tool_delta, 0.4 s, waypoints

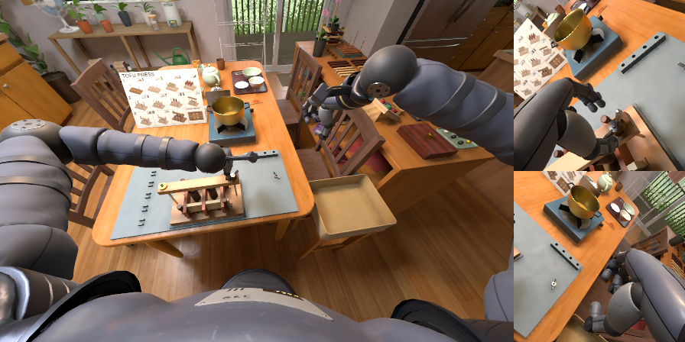R 157 322 383, 0 100 0, -35 0 94, 22, tips 17 21 106, 17 73 108, 6 44 74, -10 40 66, -21 39 60. L -104 502 368, 0 100 0, 8 0 -100, 49, tips 19 -15 125, 24 -78 125, 6 -79 125, -10 -40 66, -22 -39 60. Base. Camera 701, 0 80 59, 100 0 0

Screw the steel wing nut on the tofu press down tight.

R499501500500500500501t500499500i500501500m500500500r500500500l500500499 L514513500500500500501t496501500i500501500m500500500r500500500l501500499 B500500500
